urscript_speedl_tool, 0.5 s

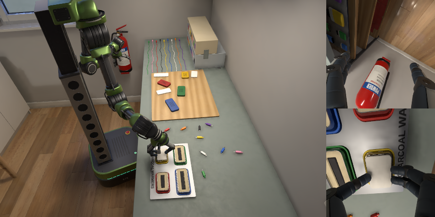R -61 924 675, 0 100 -1, -100 0 -4, 37, tips 0 -27 129, 12 27 131, -12 27 131. L -429 947 1725, 18 88 45, -89 33 -30, 126, tips 0 75 145, 12 -74 147, -12 -74 147. Base. Camera 1813, -4 67 75, 100 6 0

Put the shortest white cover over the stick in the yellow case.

speedl(in_tool([0.000, 0.000, 0.001, 0.00, 0.00, 0.00]), a=5) # right
rq_move(175) # right
set_thumb([0.000, -0.048, 0.026]) # right
set_index([0.000, 0.040, 0.016]) # right
set_middle([0.000, 0.040, 0.016]) # right
speedl(in_tool([0.000, 0.000, 0.000, 0.00, 0.00, 0.00]), a=5) # left
rq_move(0) # left
set_thumb([0.000, 0.000, 0.000]) # left
set_index([0.000, 0.000, 0.000]) # left
set_middle([0.000, 0.000, 0.000]) # left
set_base([0.000, 0.000, 0.000])
